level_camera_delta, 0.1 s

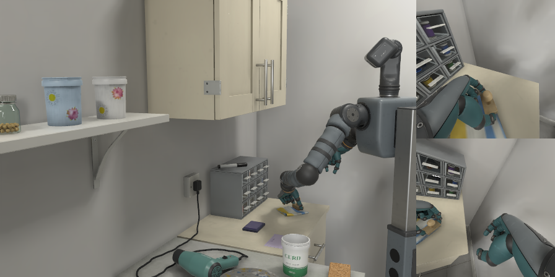R 569 448 1935, -16 98 -8, -47 0 89, 20, tips 15 23 124, 15 71 126, 6 43 75, -10 40 66, -21 39 60. L 400 596 1869, 47 87 16, 32 0 -95, 31, tips 15 -16 124, 16 -79 126, 6 -45 63, -10 -42 56, -22 -42 51. Camera 621, 0 15 99, 100 1 0

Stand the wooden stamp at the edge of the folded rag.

R500500500500500500499t500500500i500500499m500500500r500500500l500501499 L500502500500500500485t502477495i502524495m500500500r500500500l501501501
